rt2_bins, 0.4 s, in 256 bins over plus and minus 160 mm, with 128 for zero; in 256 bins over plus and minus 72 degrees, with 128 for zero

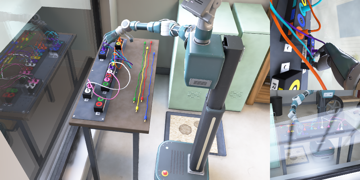R 673 -498 58, 57 -25 -78, 51 85 10, 1, tips 14 35 123, 16 59 125, 7 44 64, -10 41 57, -22 41 52. Base. Camera 196 1061 1120, 12 -72 -69, -99 -16 0

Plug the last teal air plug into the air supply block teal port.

0 127 127 128 120 121 130 233 127 121 130 127 134 130 128 127 132 128 128 132 129 126 134 128 128 128
